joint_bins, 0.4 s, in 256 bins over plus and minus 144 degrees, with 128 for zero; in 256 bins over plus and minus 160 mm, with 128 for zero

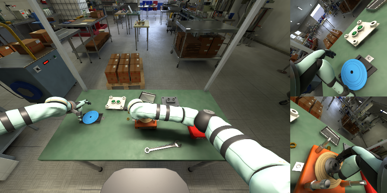R joints 63 17 -68 94 76 -138 160, 462 -3 76, 1 -1 -100, 86 -50 1, 36, tips 12 15 104, 18 64 106, 4 63 105. L joints 37 84 -54 111 61 -50 68, 470 379 85, -1 0 -100, -100 0 1, 81, tips 12 23 96, 18 -102 96, 4 -103 97. Torso joints 291. Base. Head 0 42. Camera 117 2 600, 69 0 -73, 0 -100 0

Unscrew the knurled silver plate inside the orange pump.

128 128 128 128 128 129 127 47 128 131 128 128 124 128 128 123 128 128 128 128 128 128 128 128 255 128 128 128 128 128 128 128 128 128 128 128 128 128 128 128
